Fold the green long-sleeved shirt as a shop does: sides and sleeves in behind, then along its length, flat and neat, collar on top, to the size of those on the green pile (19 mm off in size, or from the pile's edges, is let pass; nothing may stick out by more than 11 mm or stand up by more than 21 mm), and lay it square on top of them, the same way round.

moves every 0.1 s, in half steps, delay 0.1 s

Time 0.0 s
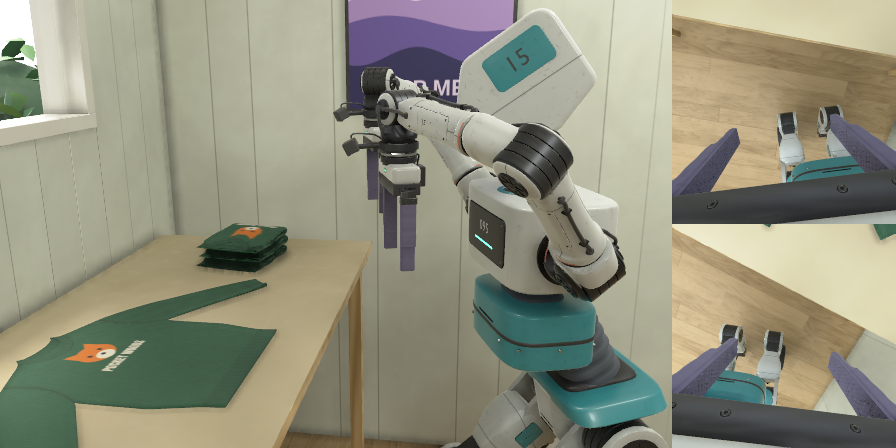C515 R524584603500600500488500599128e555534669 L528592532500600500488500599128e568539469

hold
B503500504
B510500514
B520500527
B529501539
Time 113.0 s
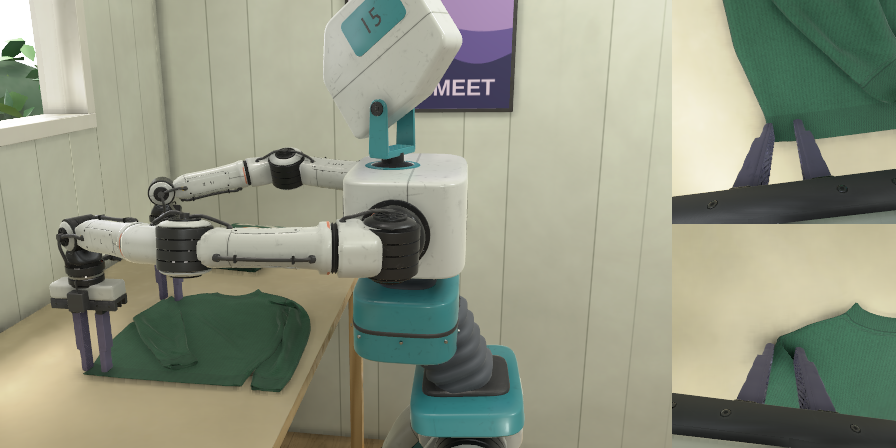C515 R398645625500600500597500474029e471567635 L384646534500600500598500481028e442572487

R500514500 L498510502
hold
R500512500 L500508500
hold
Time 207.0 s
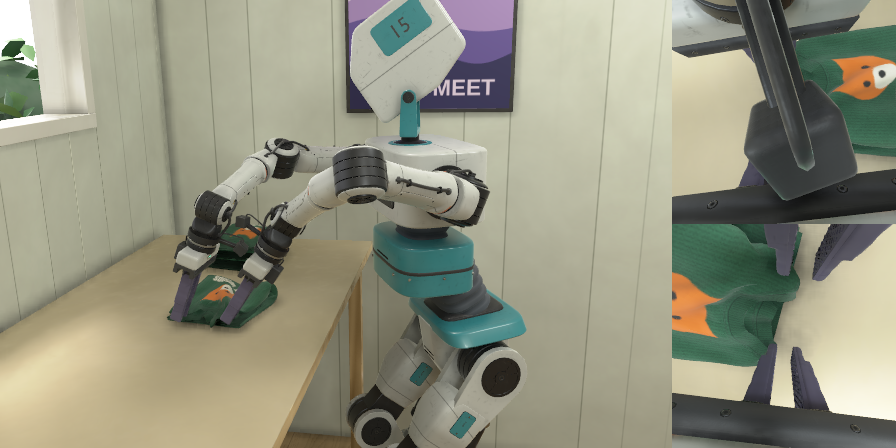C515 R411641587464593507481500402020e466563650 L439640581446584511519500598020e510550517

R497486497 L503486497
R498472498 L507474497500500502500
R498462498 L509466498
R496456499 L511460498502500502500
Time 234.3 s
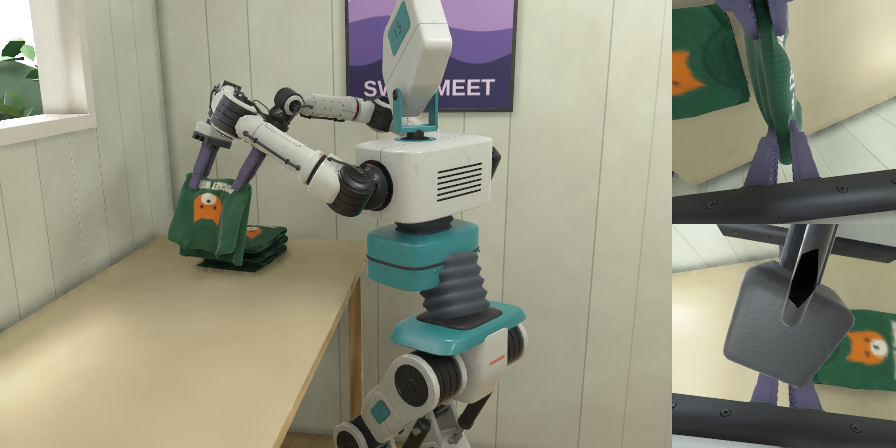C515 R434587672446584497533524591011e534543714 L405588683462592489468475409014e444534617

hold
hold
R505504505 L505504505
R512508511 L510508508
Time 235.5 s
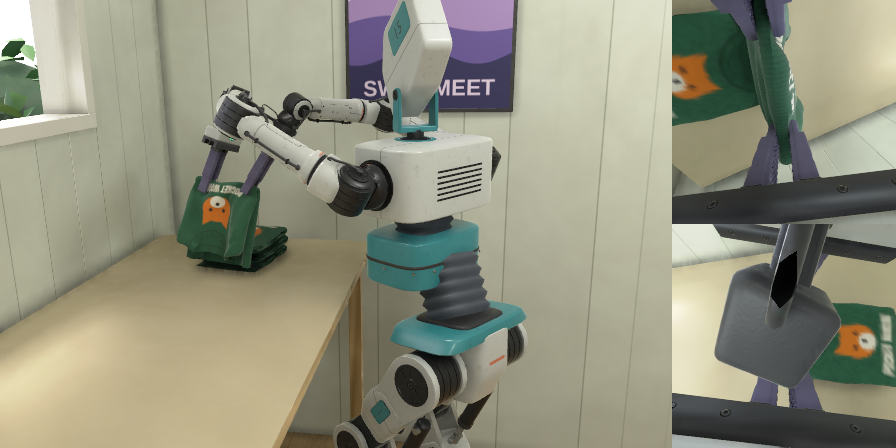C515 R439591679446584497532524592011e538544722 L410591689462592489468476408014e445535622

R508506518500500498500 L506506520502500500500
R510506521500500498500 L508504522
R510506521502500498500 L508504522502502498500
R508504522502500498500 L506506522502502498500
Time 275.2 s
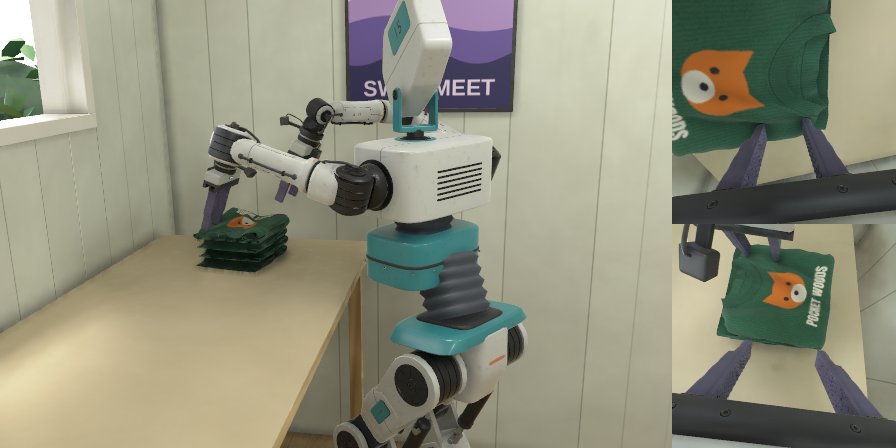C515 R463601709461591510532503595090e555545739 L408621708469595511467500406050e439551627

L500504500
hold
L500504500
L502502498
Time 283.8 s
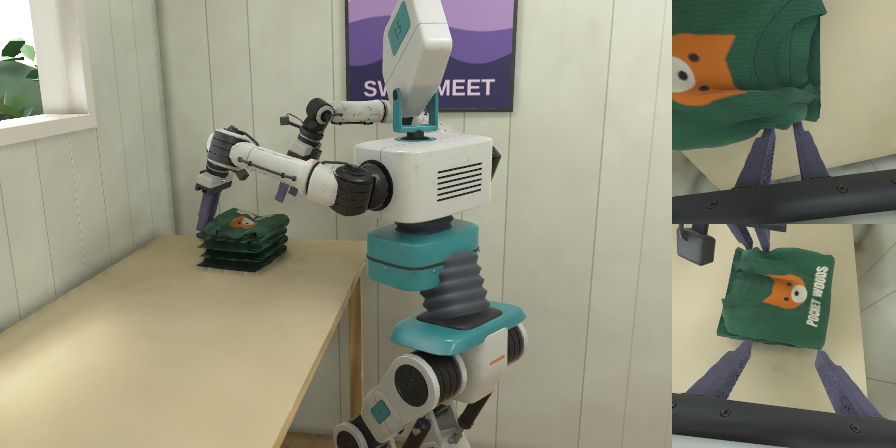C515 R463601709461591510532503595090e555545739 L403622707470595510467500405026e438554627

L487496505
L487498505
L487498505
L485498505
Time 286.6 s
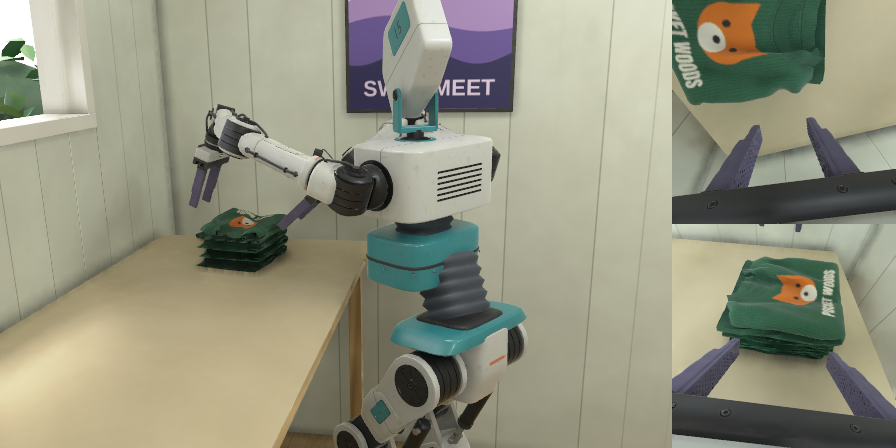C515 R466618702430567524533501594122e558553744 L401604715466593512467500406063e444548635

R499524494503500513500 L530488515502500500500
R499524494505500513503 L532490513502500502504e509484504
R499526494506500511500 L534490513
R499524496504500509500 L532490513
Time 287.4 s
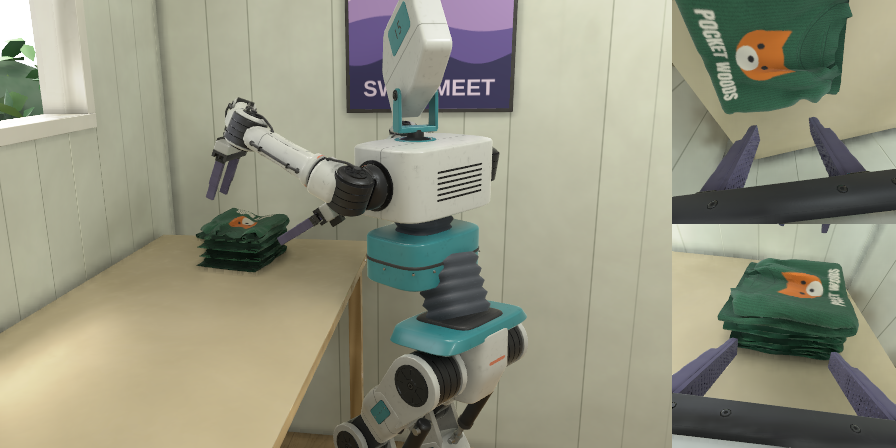C515 R466626700421554527533500595128e553563743 L412600720464593513467500406070e447544637

L510508519500500500490
L521514537498500498480
L524516542
L521516537500500498470
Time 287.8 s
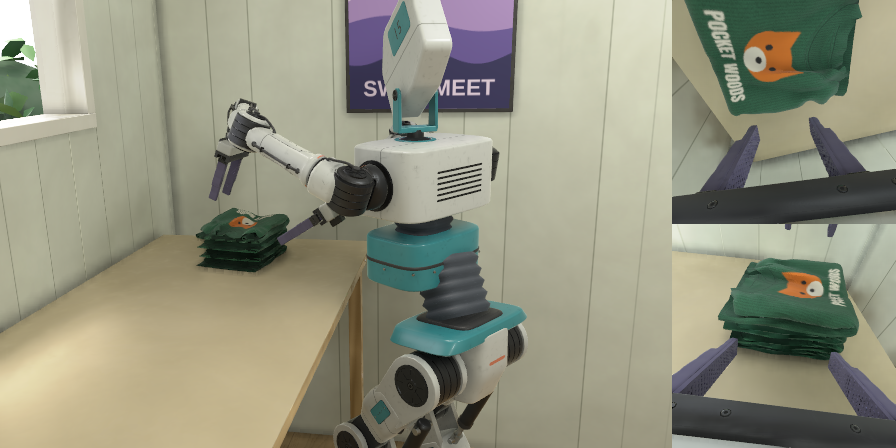C515 R466626700421555527533500595128e553563743 L414602724465593512467500406070e450546642

L520516533500500498500
L518518530500500498489
L515520526
L512518521498500498492
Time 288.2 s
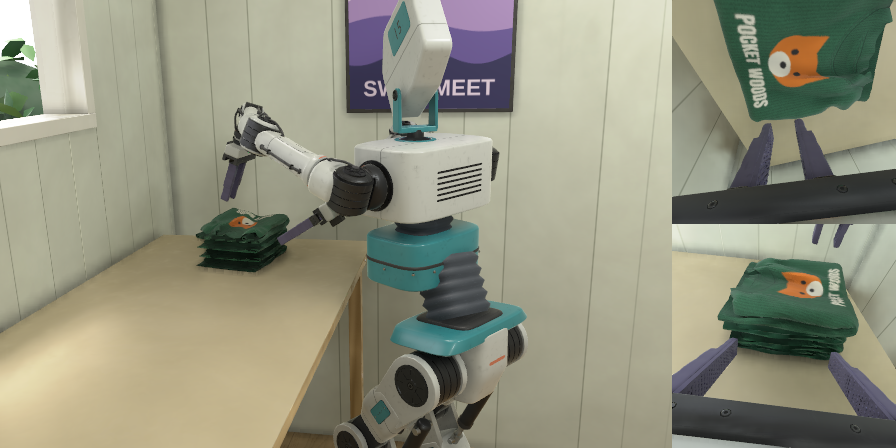C515 R466626700421555527533500595128e553563743 L419606731467594512467500405030e455549650

L512520519
L513522517500500498492
L508522512
L507522508
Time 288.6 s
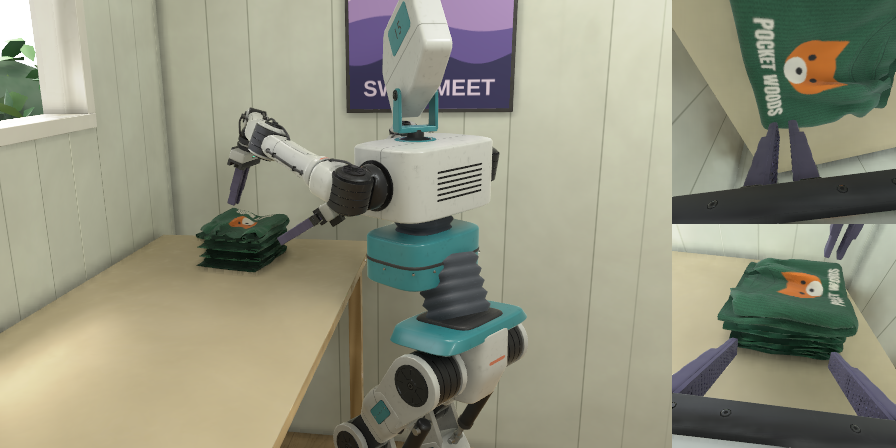C515 R466626700421555527533500595128e553563743 L422610736469594511467500405014e459553655

L503520505498500500500
L500516502
L500516500e498502498
L498518500e495498493
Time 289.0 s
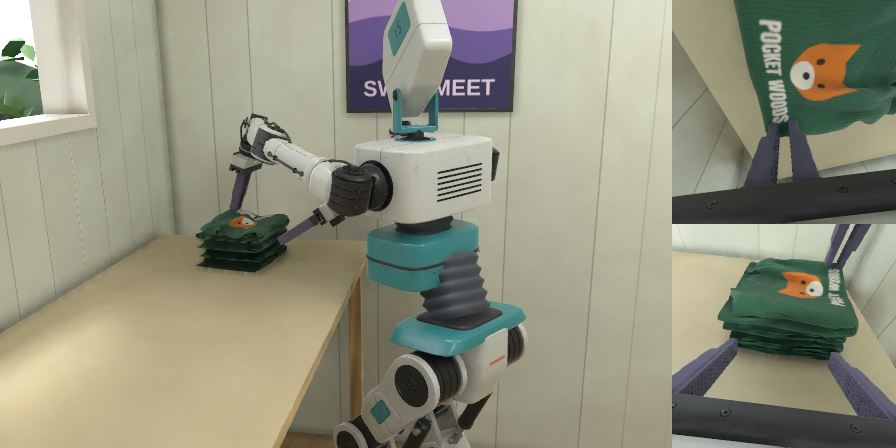C515 R466626700421555527533500595128e553563743 L422615737469595510467500405014e460556657

L498516500e497502497
R500502500 L498516500
L498514502
L498512502
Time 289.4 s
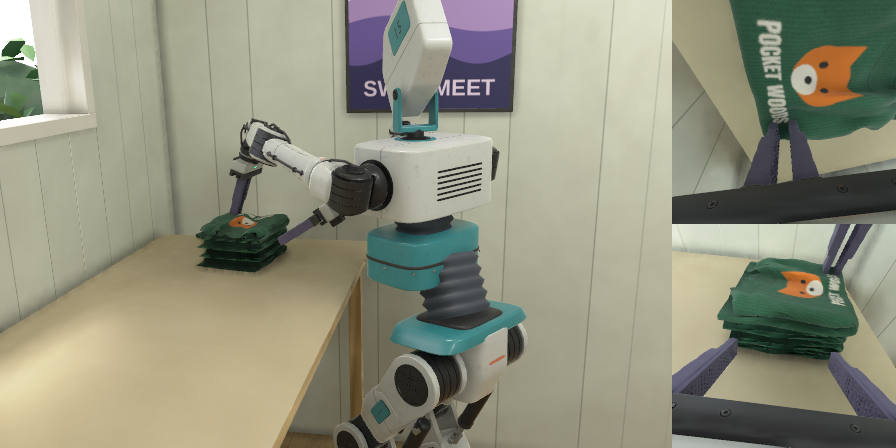C515 R466626700421555527533500595128e553563743 L422618737469595510468500405014e459556656

L498512500
L498510500
L500508500
L500508500
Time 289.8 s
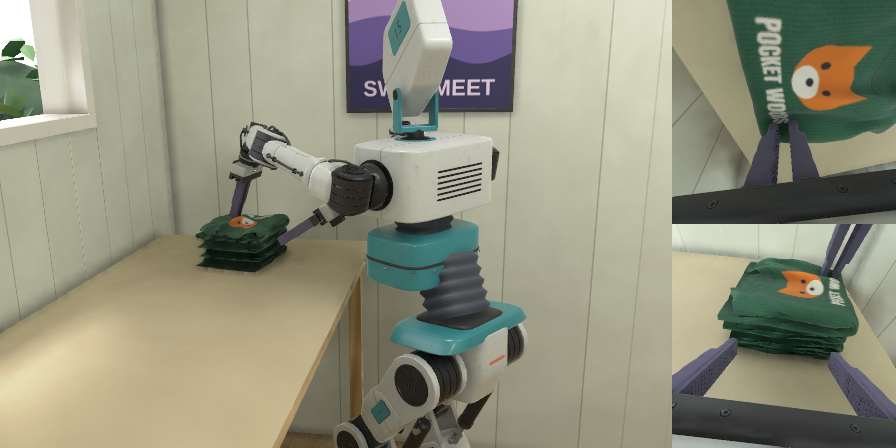C515 R466626700421555527533500595128e553563743 L422621737469595510468500405014e459558656

hold
hold
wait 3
L498506500
L496506501
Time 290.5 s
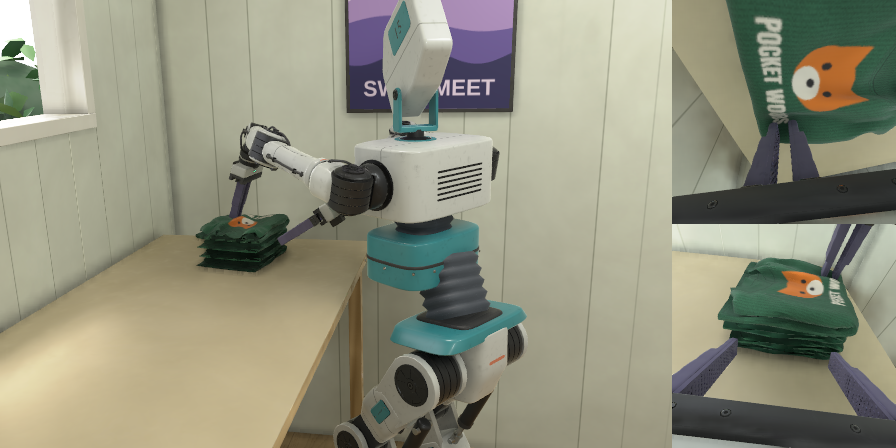C515 R466626700421555527533500595128e553563743 L422621737469594511467500405014e458558656

L493504503
L494504501
L494504501
L494504501
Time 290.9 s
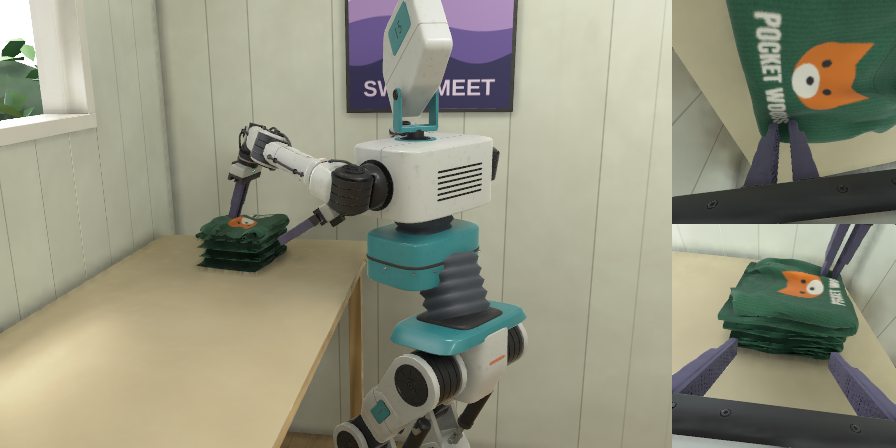C515 R466626700421555527533500595128e553563743 L421621737469595510467500405014e459558657

hold
L498504502
hold
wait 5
L496500501
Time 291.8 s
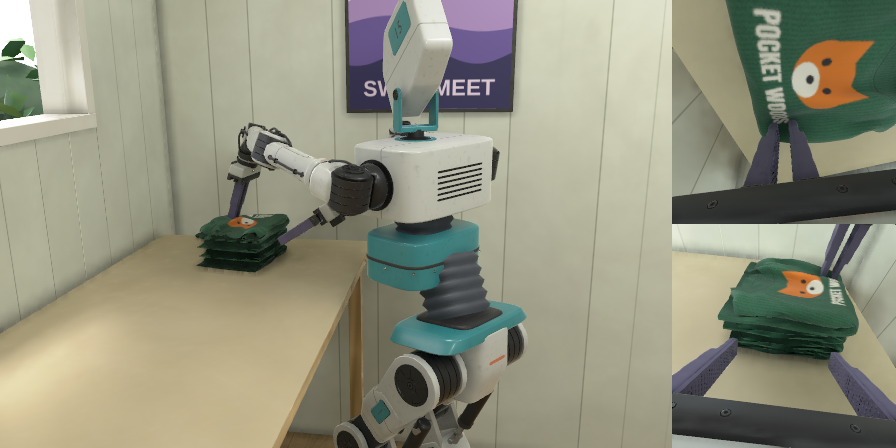C515 R466626700421555527533500595128e553563743 L420621737469595510467500405014e460559658

L496494501
L498490502502502500500
L500486502
L500486500
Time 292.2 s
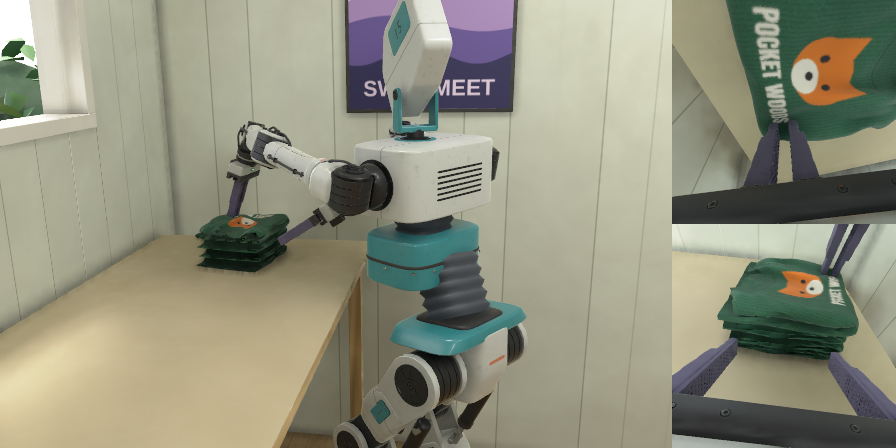C515 R466626700421555527533500595128e553563743 L420619737469594511467500406014e459558657

L500486500
L500484500
L500484500
L500484500
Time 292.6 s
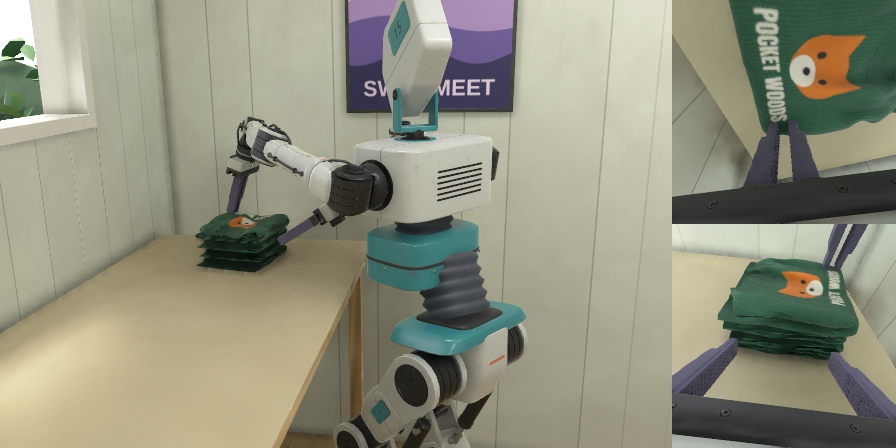C515 R466626700421555527533500595128e553563743 L420616737469594511467501406014e460557657

L500484500500500500511
L500482498
L499480496502500502522
L496480491
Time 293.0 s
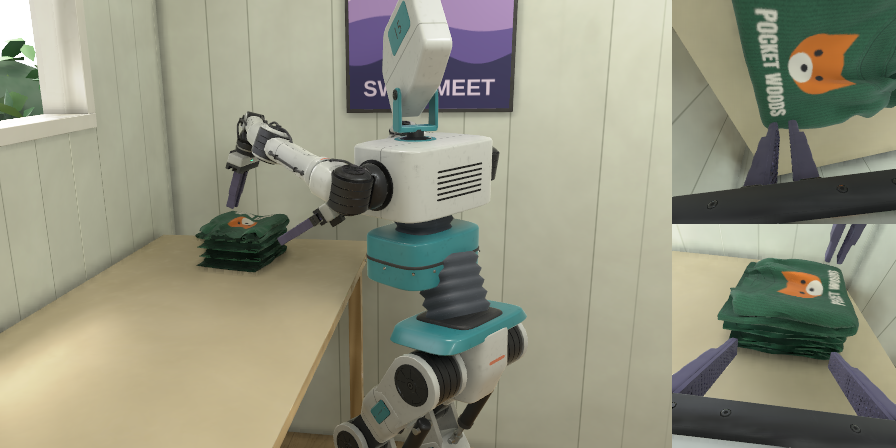C515 R466626700421555527533500595128e553563743 L420612737469594512467501406015e460555657

L495480487502500502523
L495478485
L496476483500500502512
L494478478499500504500
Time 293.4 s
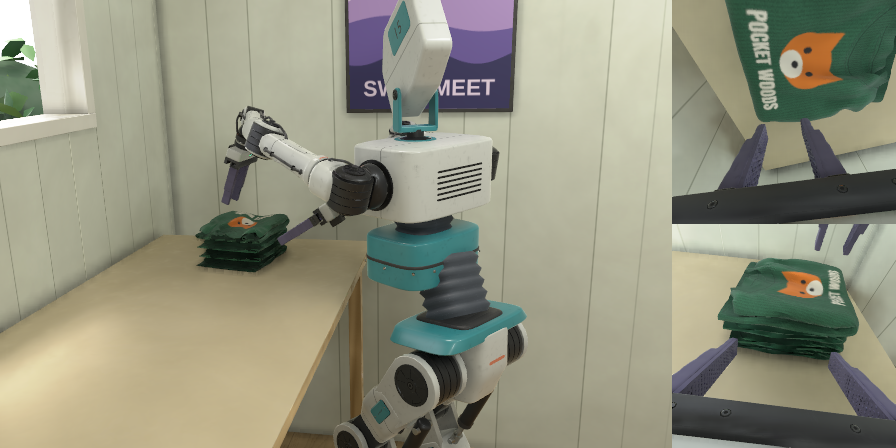C515 R466626700421555527533500595128e553563743 L419607734467594513467501406057e457552653

L494480478502500502511e483476474
L492482478502500502500
L494484478500500502516
L494488480
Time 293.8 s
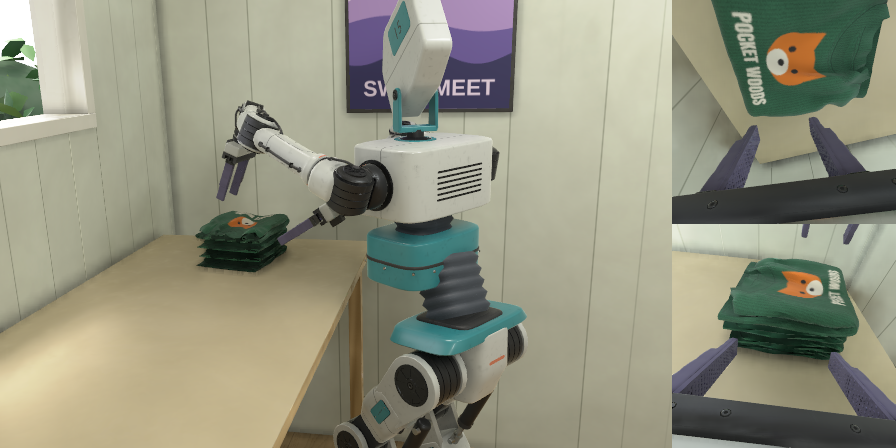C515 R466626700421555527533500595128e553563743 L418603730465593513467501406070e453547647

L494492480500500500517
L494492480
L494492480500500500516
L492494478
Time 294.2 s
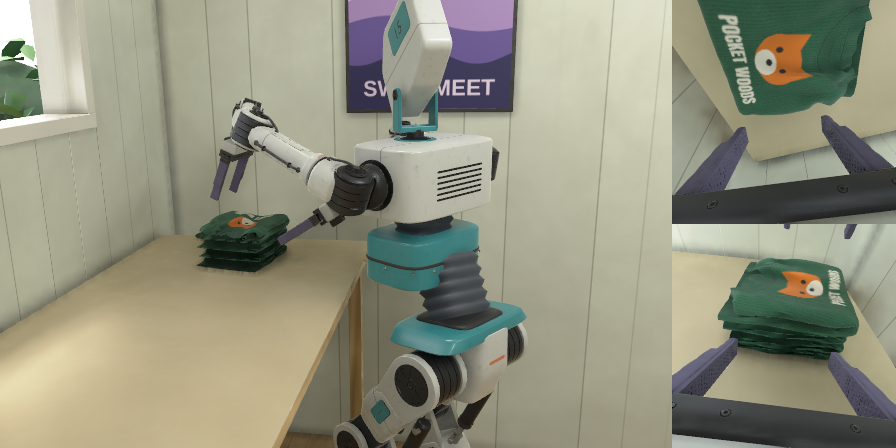C515 R466626700421555527533500595128e553563743 L416601725464592513467501406114e450545642

L492496478
L495498487
hold
hold
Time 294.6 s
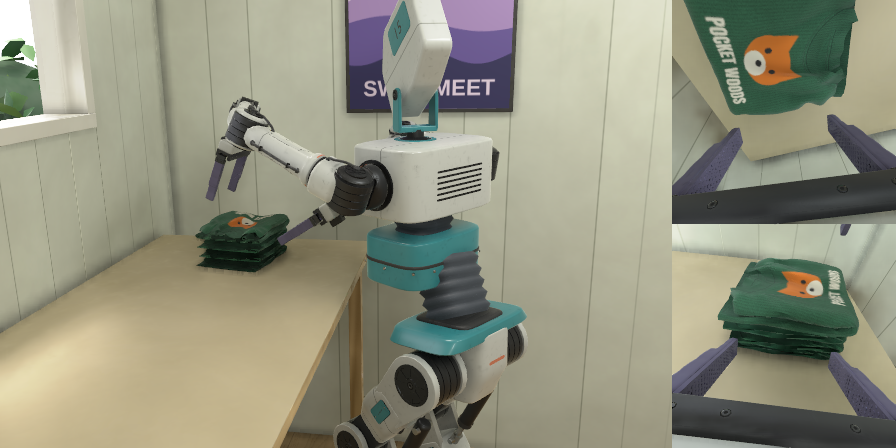C515 R466626700421555527533500595128e553563743 L415600721464592513466501406120e448544638

R498500500496500489497
R497498497492500478493 L500500500
R495496497491500476500
R495498497491500476497
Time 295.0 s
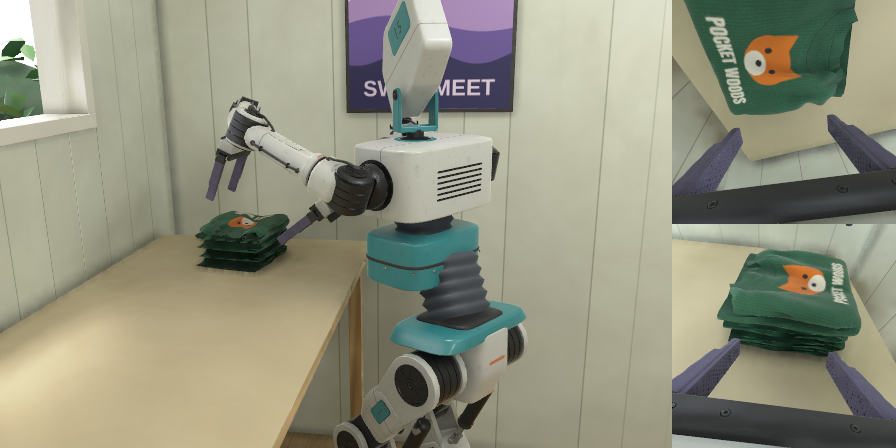C515 R465626699427564525533500594121e553560743 L415600721464593513467500406120e448544638

R495498497491500476500
R497498495491500474496
R497496497491500474500
R497496497491500476497
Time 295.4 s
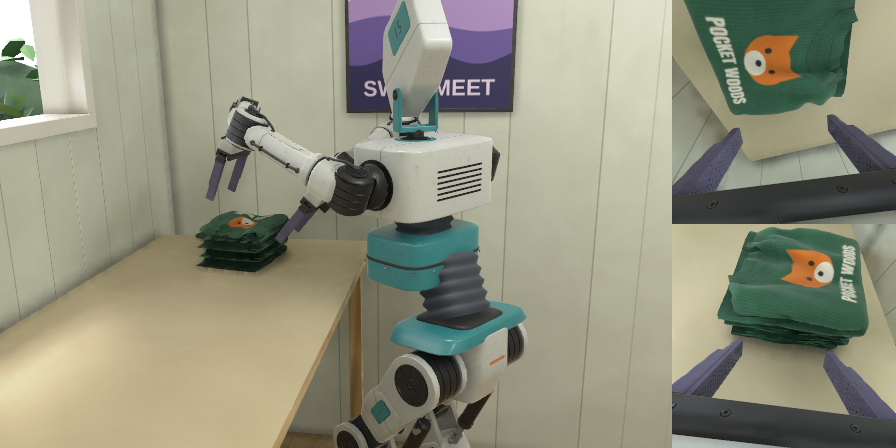C515 R464626699441578520533500594114e552555741 L415600721464593513466500406120e448544638

R497498497491500476500
R497498497493500476496
R498498500493500476500
R498500500491500476497
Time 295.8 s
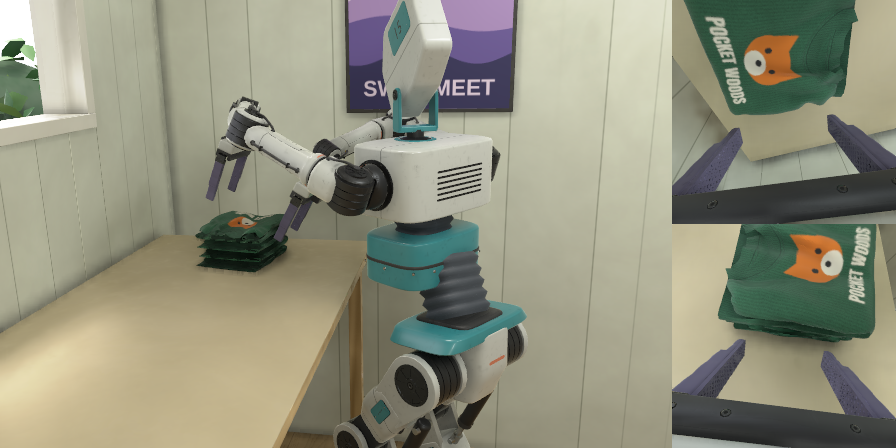C515 R464625698457589515533500594107e549553737 L415600721464592513466500406120e448544638

R498502498491502476500
R498500498491502476496
R498500500491500476500
R496500499492500478500
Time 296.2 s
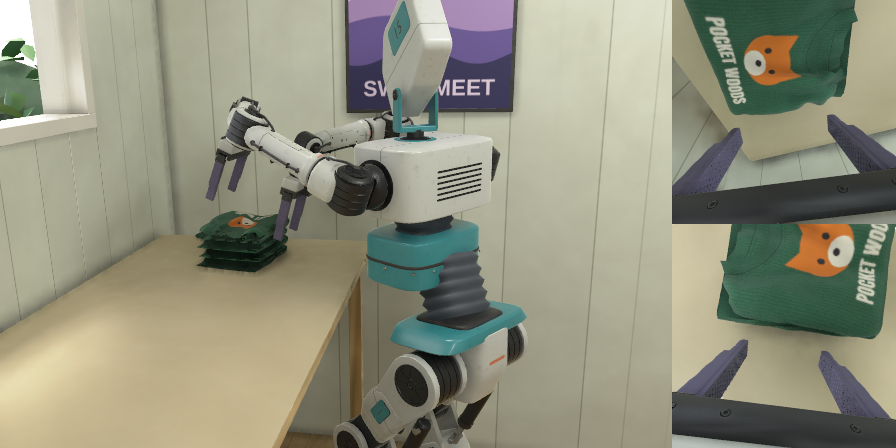C515 R463625698475597509533500594100e544554733 L415600721464592513466500406120e448544638

R494500501497500487500
R491500502499500496500
R491500504
R491502504
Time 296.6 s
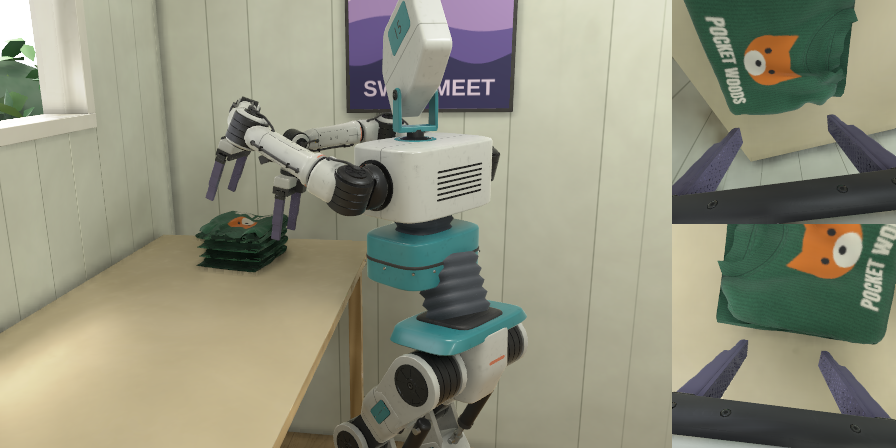C515 R462625698484599505533500594100e539556729 L415600721464592513466500406120e448544638

R489502504
R487500503
R487500503
R489500506
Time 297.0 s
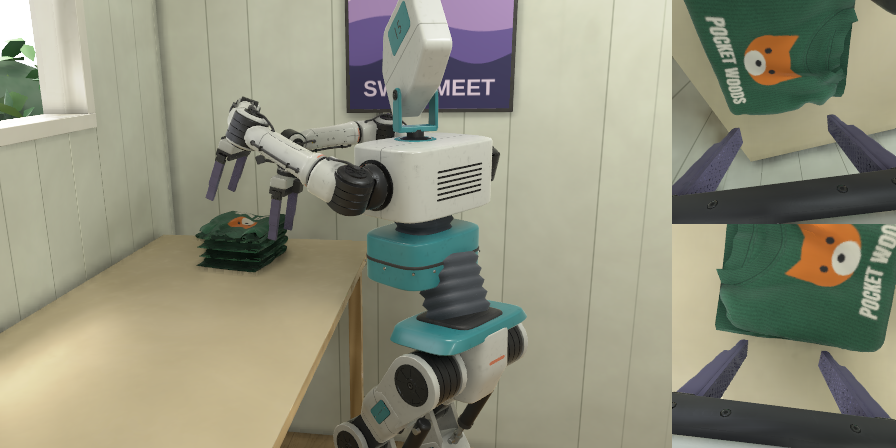C515 R459625699484598506533500594100e538556728 L415600721464593513466500406120e448544638

R489500506
R489500504
R489500502
R491500504
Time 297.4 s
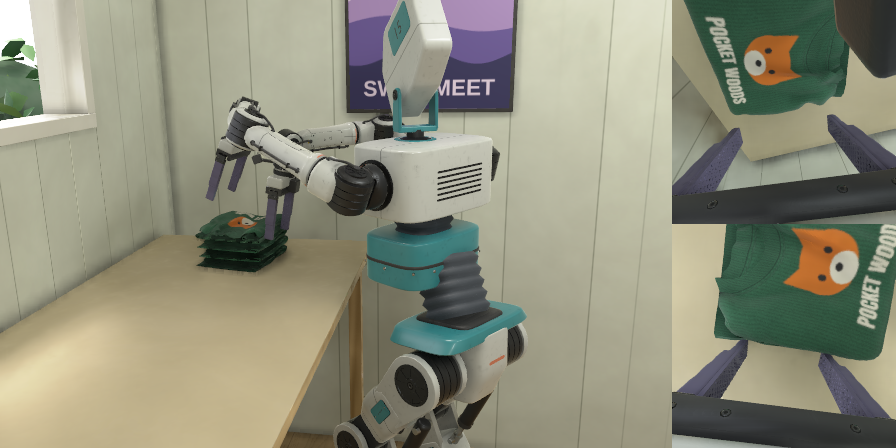C515 R457625700484598506533500594100e537557727 L415600721464593513466500406120e448544638

R491500504
R491500504
R493500503
R495500503
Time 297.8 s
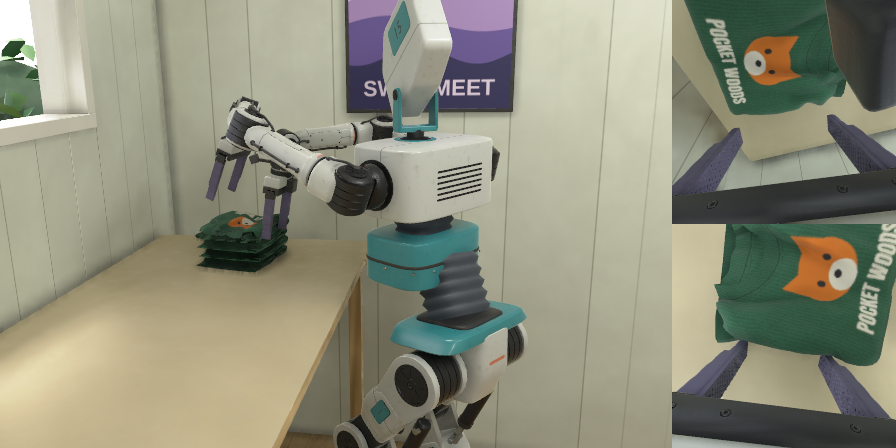C515 R455625700484598506533500594100e536557725 L415600721464593513466500406120e448544638

R496500501
hold
hold
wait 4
R504500499
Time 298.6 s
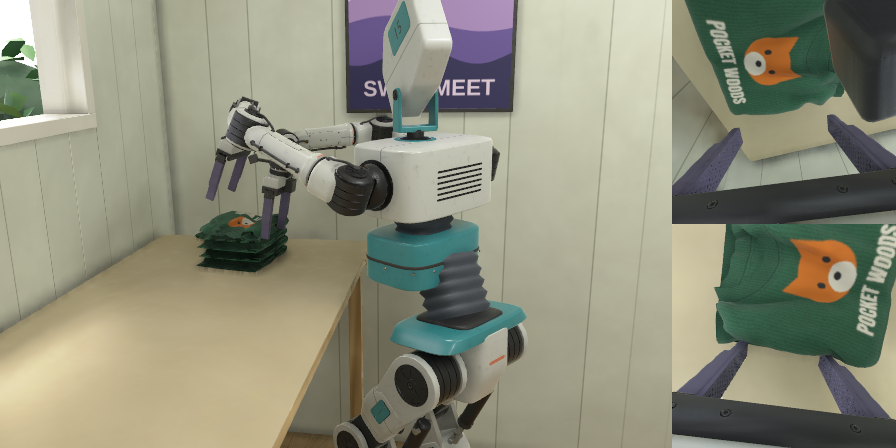C515 R454625700483598506533500594100e535558725 L415600721464593513466500406120e448544638

R509500498
R511500496
R513500495
R515500495
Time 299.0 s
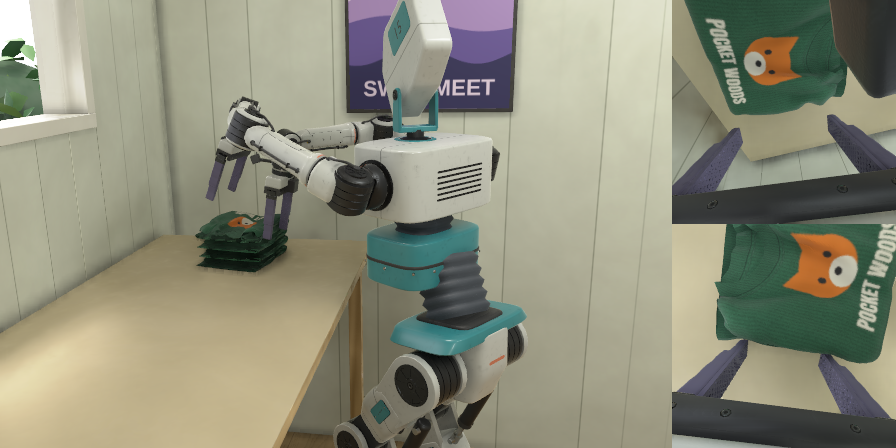C515 R456625700483598506533500594100e536557726 L415600721464593513466500406120e448544638

R518500494
R518500494
R515498495
R515498495
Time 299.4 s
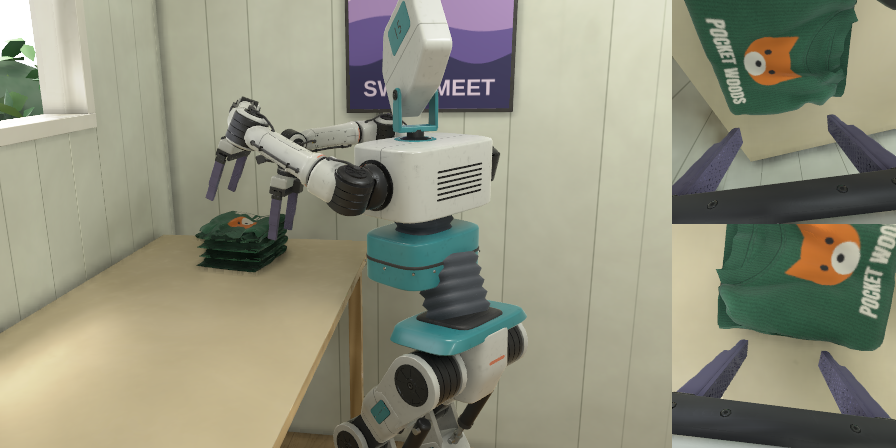C515 R460625699483598506533500594100e538556728 L415600721464593513466500406120e448544638

R513500495
R509498498500500500504
R506496499502500502500
R506494499501500506507
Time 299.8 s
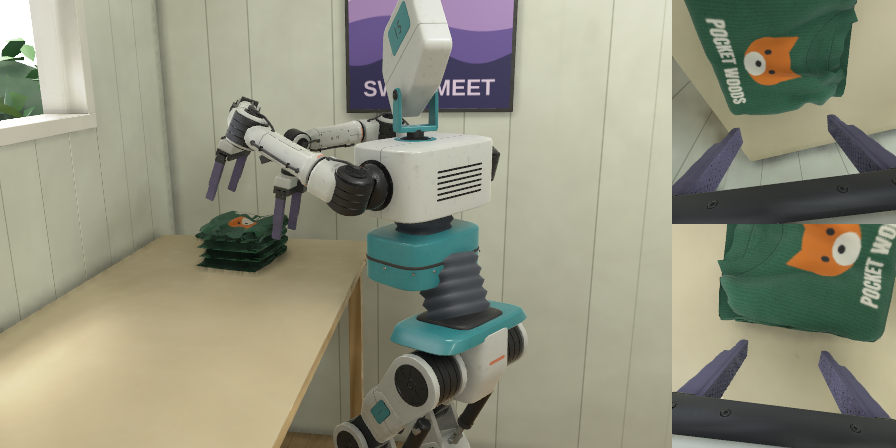C515 R462624698483598506533500594100e540556730 L415600721464593513466500406120e448544638

R504488501502500509500
R503482505502500509504
R505478505500500508500
R505474507500500508503e522480513
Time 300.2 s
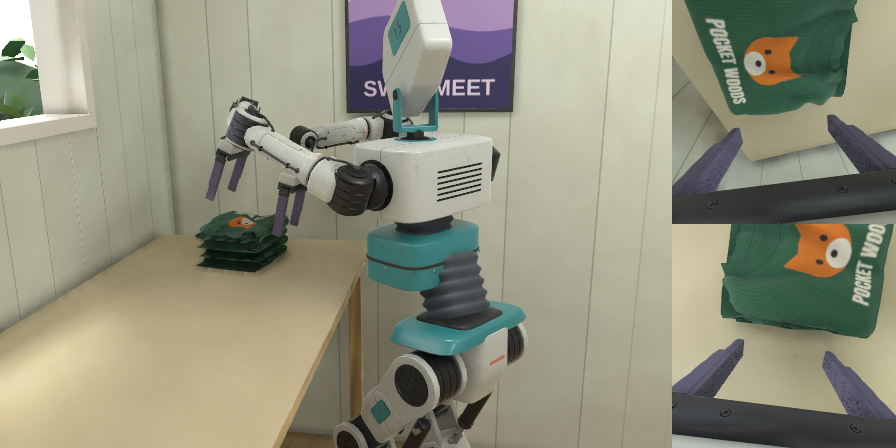C515 R464621698477597507533501594111e543554732 L415600721464593513466501406120e448544638

R503470507502500509500
R502468509502500509504
R502464511502500509500
R504462511502500509504
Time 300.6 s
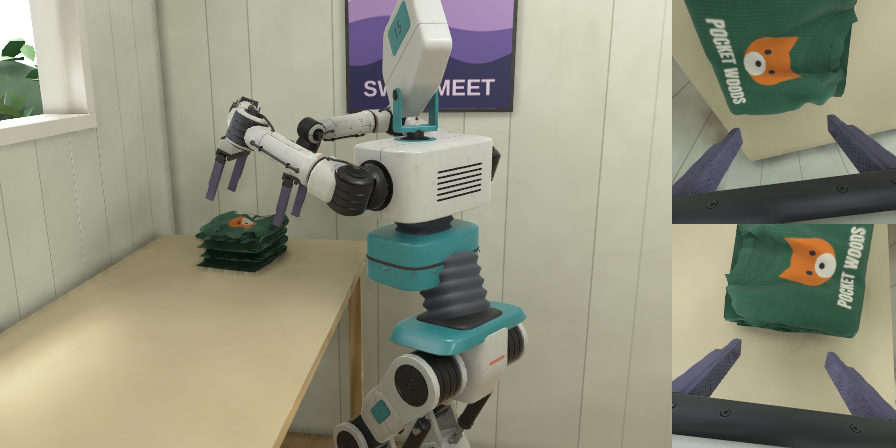C515 R464615700471595508533502594118e547549735 L415600721464593513466501406120e448544638

R504460511502500509500
R501458513500500508503
R501456513500500508500
R501458513502500509500
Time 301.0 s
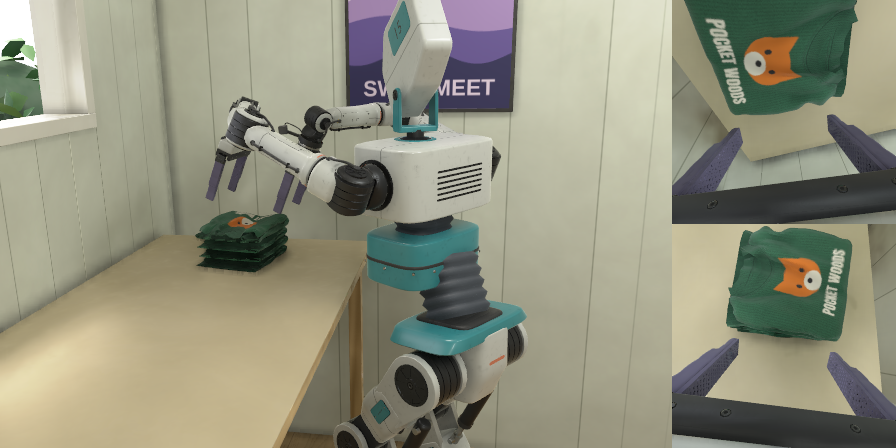C515 R465605703463592510533503594125e552546737 L415600721464593513466500406120e448544638

R502474509
hold
hold
hold
L483506494500500498483
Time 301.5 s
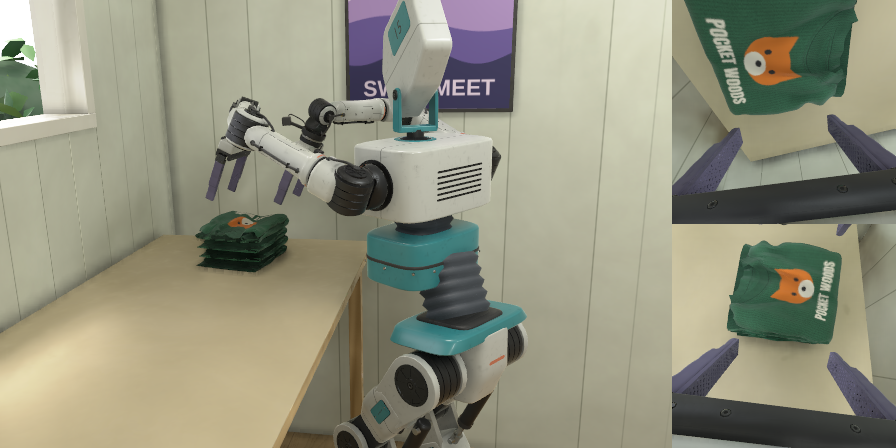C515 R465601704460591510533504594125e555544738 L415600721464593513466500406120e448544638

L466514489498500498465
R498500500 L462518486498498498500
L465518484498498498460
L467520483498500498460e491508492
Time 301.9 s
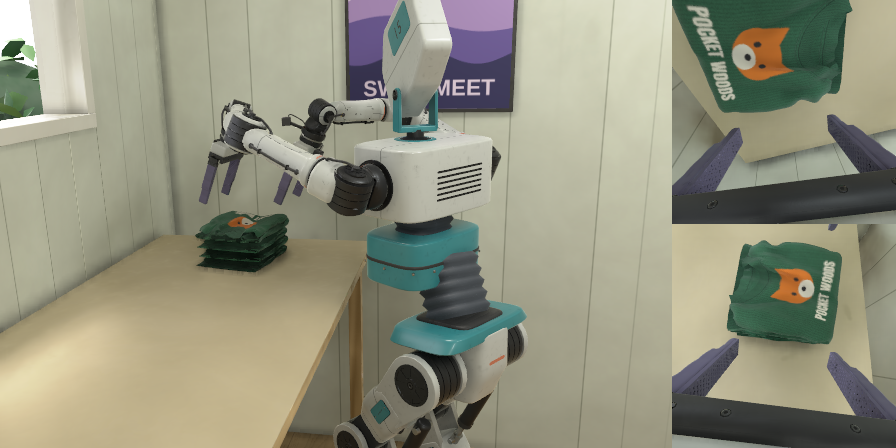C515 R465601704460591510533504594125e555544738 L409603719466593512467500406116e446546638

L469522483498500498460
L472522486500500498474
L475524484500500498480
L475526482498500498500
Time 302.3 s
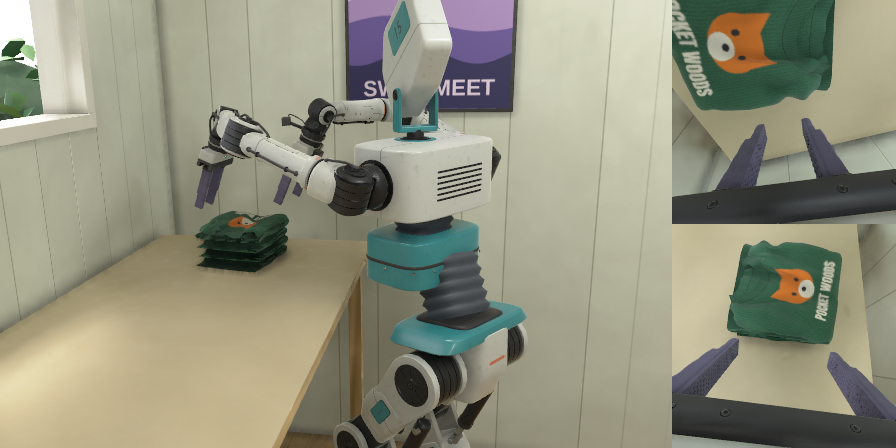C515 R465601704460591510533504594125e555544738 L402607716468594512467500406050e444549636

L476528480498500498485
L476530478
L478532479500500500488
L485530484
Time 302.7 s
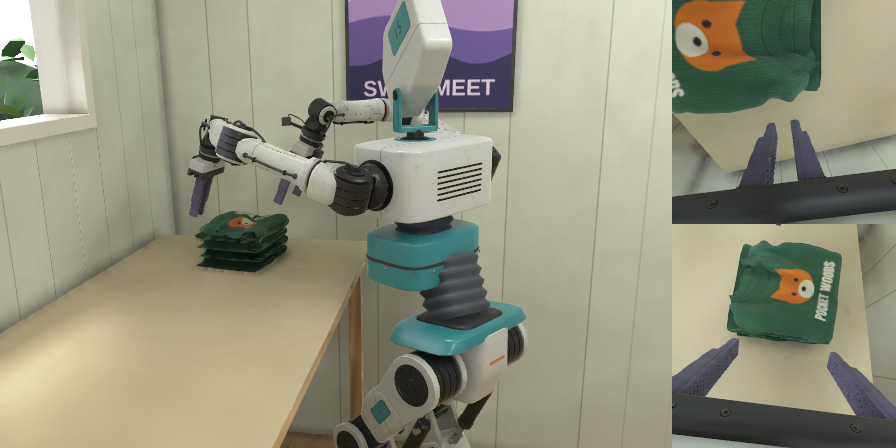C515 R465601704460591510533504594125e555544738 L397613711469594511467500406020e441552633

L490526490
L497524493
L501522496
L502516498
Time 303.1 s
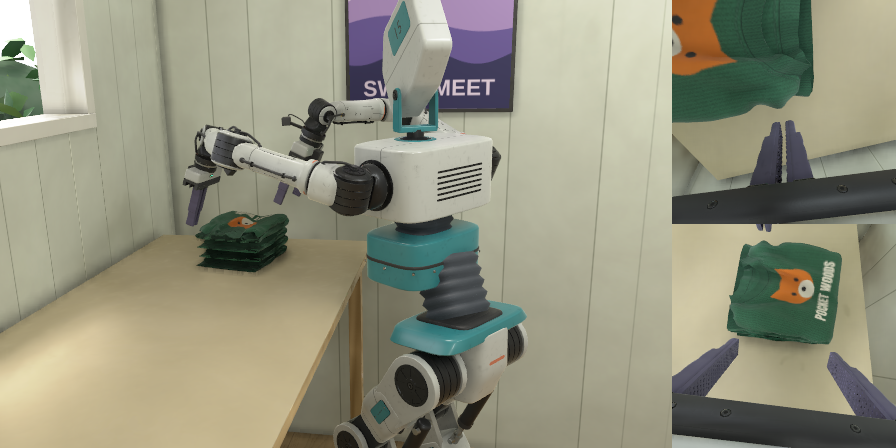C515 R465601704460591510533504594125e555544738 L394620709469594511467500406006e439555630

L506512499500500498504e500496500
L506506499500500498504
L506500499500500500504
L509500498500500500496
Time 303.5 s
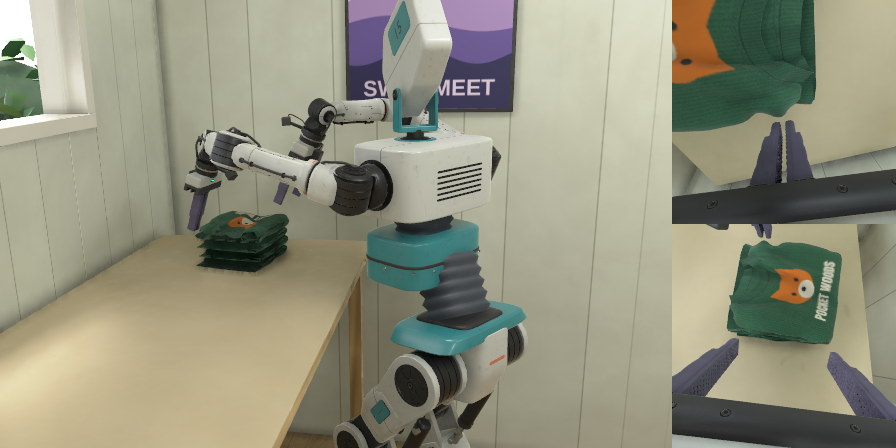C515 R465601704460591510533504594125e555544738 L395622708470595511467500406011e439555630

L511500496
L511500496
L511500496
L511500496
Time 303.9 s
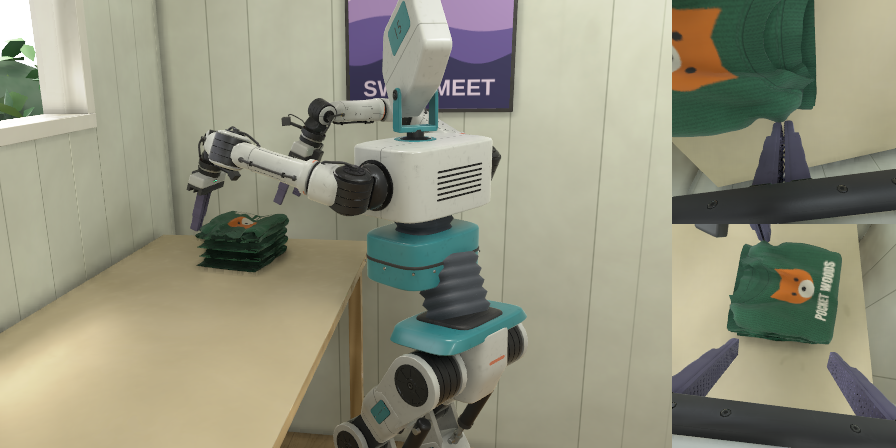C515 R465601704460591510533504594125e555544738 L398623708470595511467500406003e439554628

L511502496
L511500496
L511500496
L511500496
